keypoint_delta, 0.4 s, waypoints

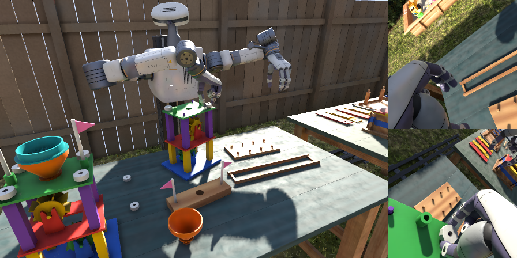R 49 256 853, 0 100 0, 83 0 56, 12, tips 14 27 124, 15 65 125, 6 44 71, -10 40 62, -21 39 56. L 356 227 979, 0 100 0, -39 0 92, 60, tips 15 -9 124, 24 -84 125, 6 -84 125, -10 -40 66, -22 -40 59. Base. Camera 529, -1 40 92, 100 4 0

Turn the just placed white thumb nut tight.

R500500499507500524493500479t502514496i502486496m500500496r500500496l500500497 L501500500501500496498500504t500500500i500499500m500500500r500500499l500500500 B500500500
